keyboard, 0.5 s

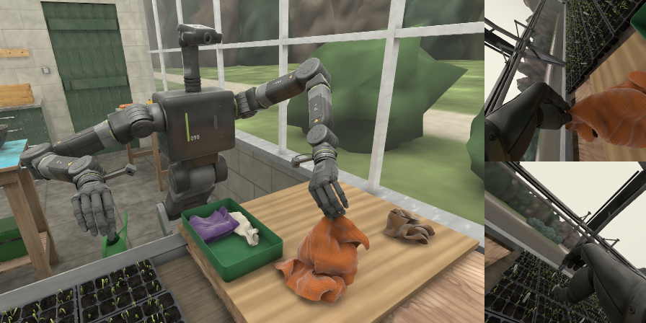R -300 350 525, 36 71 -60, 35 -70 -62, 50, tips 15 14 124, 21 79 125, 4 79 126, -12 80 122, -27 81 109. L 214 396 634, 34 81 -49, 62 20 76, 0, tips 14 -39 125, 21 -52 126, 3 -50 125, -13 -47 121, -27 -49 109. Base. Camera 1379, -1 36 93, 100 4 0

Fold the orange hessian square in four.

L> d40 r60 w32 k5 q11 j7
